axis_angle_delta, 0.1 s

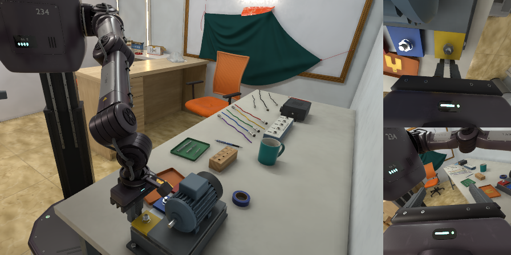R 359 -69 353, -44 90 -7, 88 41 -24, 110. L 627 247 61, -8 -4 -100, 59 -80 -1, 13. Camera 1091 215 541, -84 32 -43, 33 94 6

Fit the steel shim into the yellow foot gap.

right position: 0.0 0.0 0.0; rotation: 0.14 0.81 -0.57 0.1
left position: 0.0 0.0 -0.1; rotation: 0.06 0.83 0.56 0.1; gripper: 3.0
